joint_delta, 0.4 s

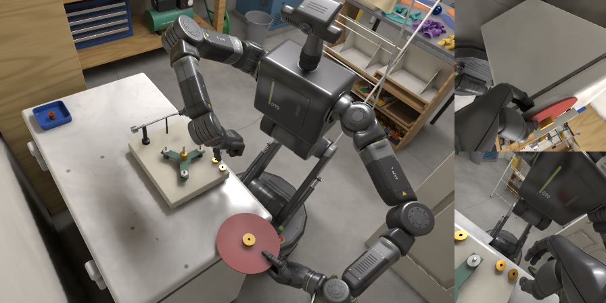R joints 127 12 -120 88 -23 87 63, 371 -29 972, -1 -1 -100, -99 13 0, 30, tips 15 24 124, 24 69 125, 6 69 125, -10 40 66, -22 39 59. L joints 57 62 -66 76 146 -71 81, 491 253 856, 4 -97 24, -1 24 97, 10, tips 15 -35 124, 23 -60 125, 6 -60 125, -10 -43 56, -22 -41 51. Torso joints 224. Base. Camera 914 362 1756, -54 -38 -75, -67 74 10

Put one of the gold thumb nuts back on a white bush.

R474509483521485443515499t500500500i500500500r500500500l501500500 L497499502499506499496490t507454472i494531483m498526484r500500500l501501501
